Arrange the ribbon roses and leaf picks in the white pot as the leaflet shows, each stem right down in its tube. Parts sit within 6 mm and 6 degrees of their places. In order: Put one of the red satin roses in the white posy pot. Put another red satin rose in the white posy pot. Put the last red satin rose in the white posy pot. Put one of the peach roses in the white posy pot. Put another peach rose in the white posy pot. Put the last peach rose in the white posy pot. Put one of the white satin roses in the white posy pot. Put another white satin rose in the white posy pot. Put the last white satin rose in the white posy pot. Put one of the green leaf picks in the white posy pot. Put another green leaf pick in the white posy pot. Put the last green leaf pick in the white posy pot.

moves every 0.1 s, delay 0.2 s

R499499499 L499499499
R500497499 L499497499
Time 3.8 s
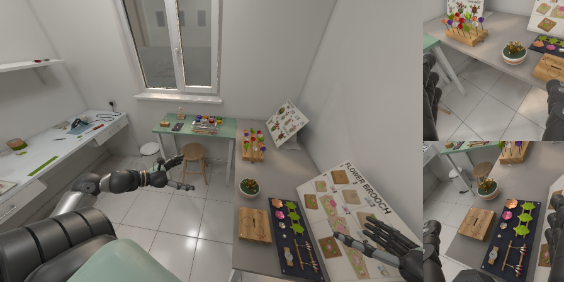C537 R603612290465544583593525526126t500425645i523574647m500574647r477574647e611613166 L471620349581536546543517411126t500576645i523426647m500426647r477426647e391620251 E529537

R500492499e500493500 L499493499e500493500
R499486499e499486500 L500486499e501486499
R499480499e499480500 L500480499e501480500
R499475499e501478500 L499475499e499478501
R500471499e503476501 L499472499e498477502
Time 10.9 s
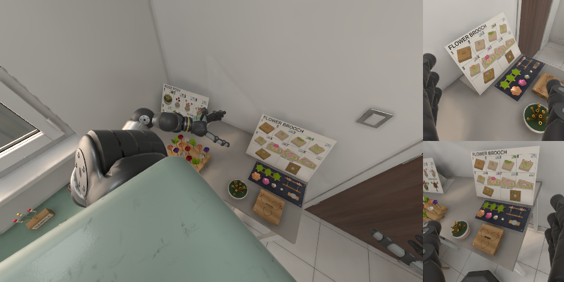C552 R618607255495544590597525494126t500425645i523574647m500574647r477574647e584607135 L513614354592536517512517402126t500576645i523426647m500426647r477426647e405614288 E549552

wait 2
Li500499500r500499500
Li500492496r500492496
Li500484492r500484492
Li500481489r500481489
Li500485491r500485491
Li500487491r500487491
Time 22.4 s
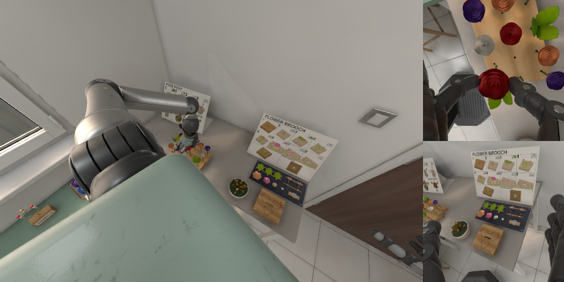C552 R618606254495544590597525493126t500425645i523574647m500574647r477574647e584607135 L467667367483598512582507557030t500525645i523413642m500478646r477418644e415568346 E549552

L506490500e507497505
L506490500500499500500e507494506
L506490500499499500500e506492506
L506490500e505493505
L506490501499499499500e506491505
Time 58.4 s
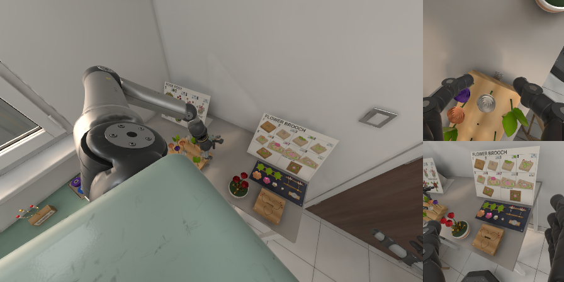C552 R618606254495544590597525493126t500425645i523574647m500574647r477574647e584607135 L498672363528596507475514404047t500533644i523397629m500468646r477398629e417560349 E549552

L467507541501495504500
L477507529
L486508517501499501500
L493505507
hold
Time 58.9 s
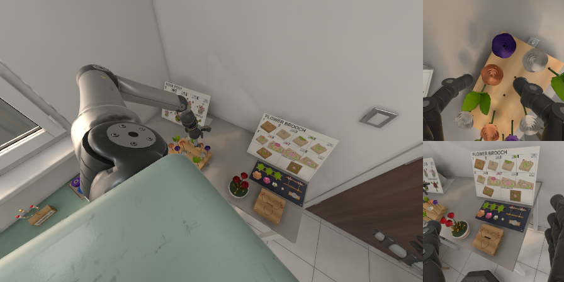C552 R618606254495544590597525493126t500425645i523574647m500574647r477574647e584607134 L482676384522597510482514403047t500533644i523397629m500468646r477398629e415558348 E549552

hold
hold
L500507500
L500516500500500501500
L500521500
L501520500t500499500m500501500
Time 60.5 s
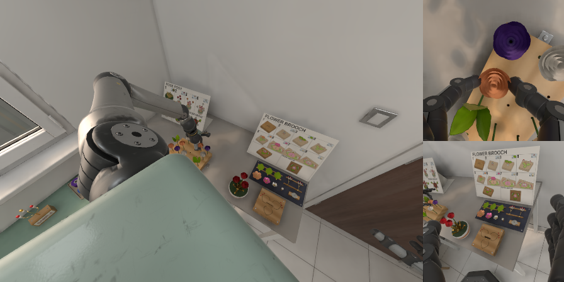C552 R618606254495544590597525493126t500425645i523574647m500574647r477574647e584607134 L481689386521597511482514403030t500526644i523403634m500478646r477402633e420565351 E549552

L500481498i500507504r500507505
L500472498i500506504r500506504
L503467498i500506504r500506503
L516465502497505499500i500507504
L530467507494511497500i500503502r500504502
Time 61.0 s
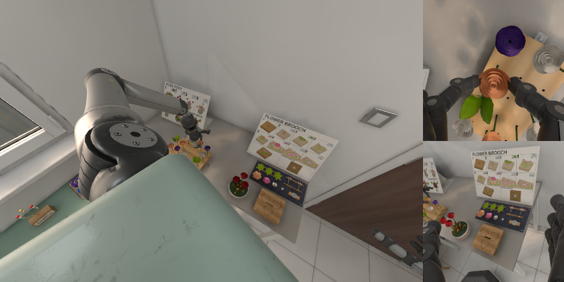C552 R618606254495544590597525493126t500425645i523574647m500574647r477574647e584607134 L481680385521597511482515403030t500526644i523412640m500478646r477412640e417561349 E549552

L542472512491518495500i500501500r500505503
L547478511489524493500i500501500r500506503
L546483494488525491500
L541487473489524491500i500503501r500502501e528508512
L534491456491521491500i500504501r500502500e518504508
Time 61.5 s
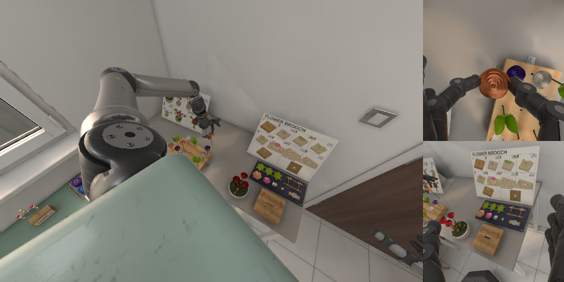C552 R618606254495544590597525493126t500425645i523574647m500574647r477574647e584607134 L501666389530595489455504411030t500525644i523418643m500478646r477420644e425562354 E549552

L527494449492516492500
L524497445493513493500
L524500445494512493500
L524502445494511493500
L523504448494509494500
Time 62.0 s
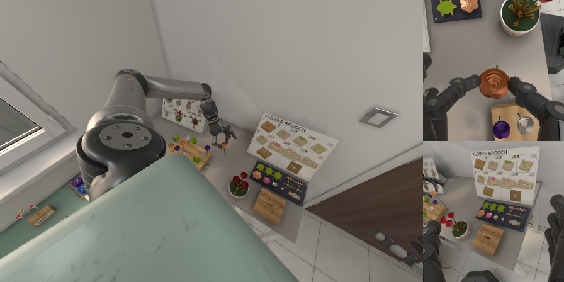C552 R618606254495544590597524493126t500425645i523574647m500574647r477574647e584607134 L516662367535587466430500429030t500525644i523422644m500478646r477423645e433565357 E549552

L521507456496506496500
L518510465498503497500
L511512478e511507502
L505512488
L501507496500500500500
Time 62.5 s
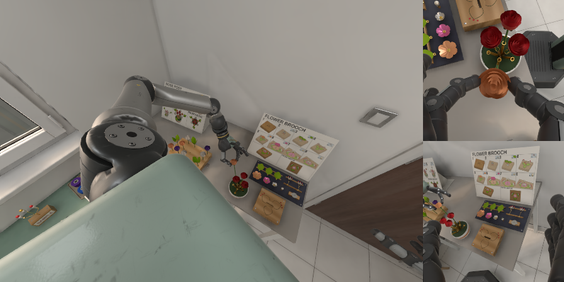C552 R618606254495544590597525493126t500425645i523574647m500574647r477574647e584607134 L529666340537580453420502439030t500525644i523422644m500478646r477423645e437571357 E549552

hold
hold
hold
L500503498
L501506497499500500500
L501507496
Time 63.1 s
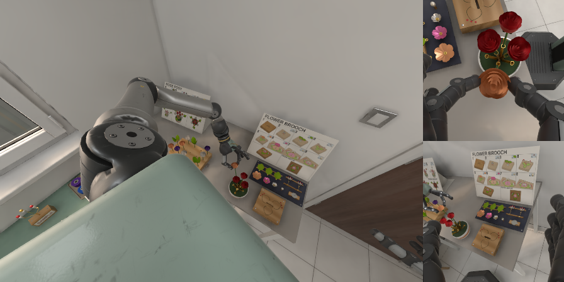C552 R618606254495544590597525493126t500425645i523574647m500574647r477574647e583607134 L530669339537580453420501439030t500525644i523422644m500478646r477423645e439572358 E549552

L501507497
L501507496
L501507495
L501510494
L501511494
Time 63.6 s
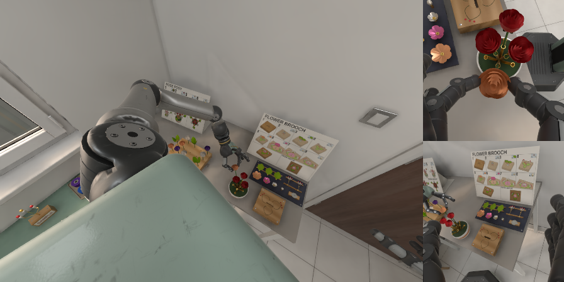C552 R618606254495544590597525493126t500425645i523574647m500574647r477574647e583607134 L531673337537580452420501440030t500525644i523422644m500478646r477423645e441575358 E549552

L501510495
L502508496
L501507496
L500506497
L500503498
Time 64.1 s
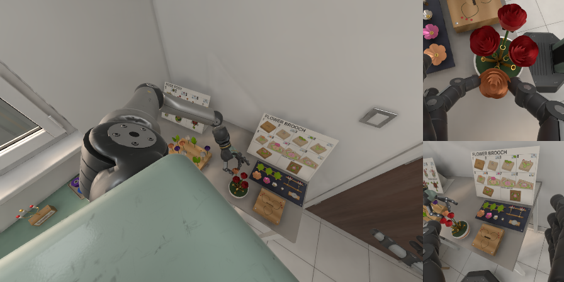C552 R618606254495544590597525493126t500425645i523574647m500574647r477574647e583607134 L532679335537580452420501440030t500525644i523422644m500478646r477423645e443578357 E549552

hold
hold
hold
Lt500495499m500507499
Lt500501500m500500501
Lm500499500
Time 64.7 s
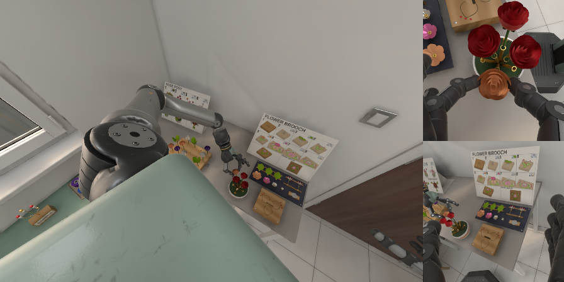C552 R618606254495544590597525493126t500425645i523574647m500574647r477574647e583607134 L532680334537580452420501439029t500525644i523422644m500478646r477423645e444579357 E549552

Lt500501500
Lt500501500m500500499
Lt500502500i500498499m500499500r500498499
Lt500505500i500497499m500495500r500497499
Lt500505500m500495500
Lt500503500i500491496r500491496
Lt500502500i500487493r500485491
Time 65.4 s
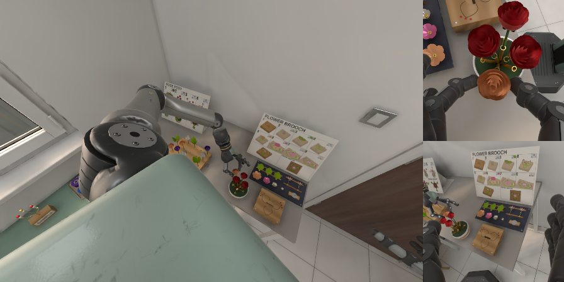C552 R618606254495544590597525493126t500425645i523574647m500574647r477574647e583607134 L532680334537580452420501439035t500528644i523421644m500475646r477421644e444579357 E549552

L498495501i500487492m500498500r500484490
L497488504t500501501i500487491r500486490
L492482510500500501500t500502501i500490492m500497501
L483479516501498503500i500493494r500494495
L472481522502495507500t500502500
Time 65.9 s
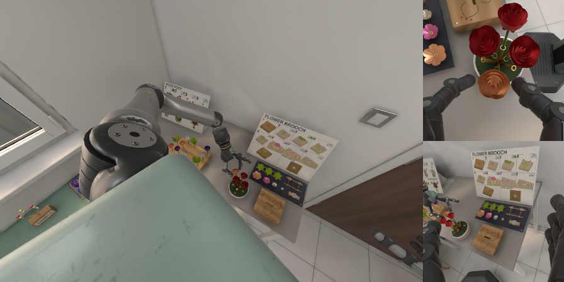C552 R618606254495544590597525493126t500425645i523574647m500574647r477574647e583607134 L532678335537580452420501439044t500531644i523405635m500470646r477404634e443578357 E549552

L461486527502491512500t500501500
L454491531503488516500i500497498
L452495532505485519500
L451497532507483520500i500496496
L452499530508482520500
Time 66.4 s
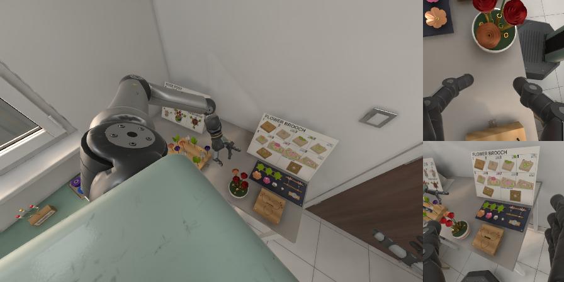C552 R618606254495544590597525493126t500425645i523574647m500574647r477574647e583607134 L516670348529587460429491430048t500533645i523401633m500468647r477398630e433569356 E549552

L451500531510480520500
L451501531511479520500
L451503530512479519500
L451504530513480517500
L451505530514481515500
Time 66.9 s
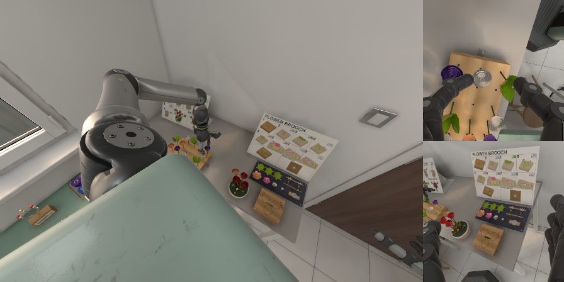C552 R618606254495544590597525493126t500425645i523574647m500574647r477574647e584607134 L491670364507597479460483410048t500533645i523398629m500468647r477398629e426564354 E549552

L451506530514482513500
L452508528513484511500
L458508524511488508500
L467508519508492505500
L478508513504496503500
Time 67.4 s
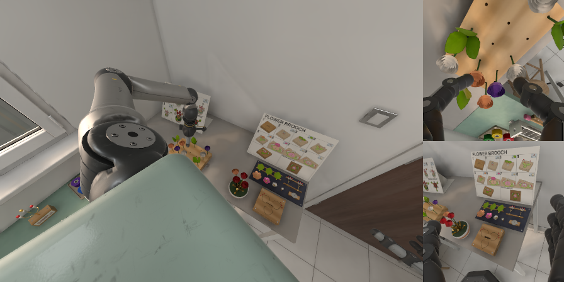C552 R618606254495544590597525493126t500425645i523574647m500574647r477574647e584607134 L464673382483599501498500400048t500533645i523397629m500468647r477398629e422562352 E549552

L489506506
L496502502501500500500
hold
hold
hold
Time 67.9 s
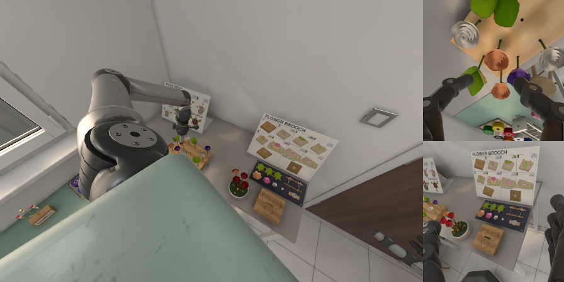C552 R618606254495544590597525493126t500425645i523574647m500574647r477574647e584607134 L451677390476597507508509401048t500533645i523397629m500468647r477398629e420562351 E549552

L499507499499500500500
L499516500
L500521500499500499500
L499520500t500498500m500502500
L499517499t500495500m500506500
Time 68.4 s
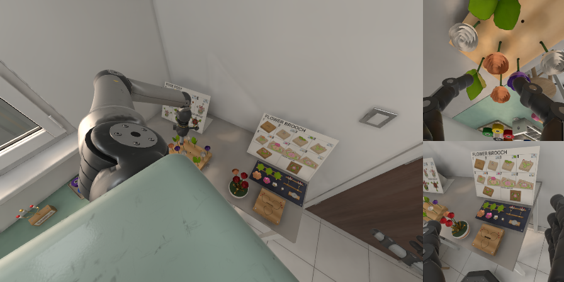C552 R618606254495544590597525493126t500425645i523574647m500574647r477574647e584607135 L451680390476597507508509401048t500533645i523397629m500468647r477398629e422564352 E549552

L499513498t500491500m500509500
L501507498t500489500m500511500
L500502499t500496499i500501501m500506498r500500501
Lt500493498i500504503m500511496r500503503
Lt500490497i500506505m500517494r500506505
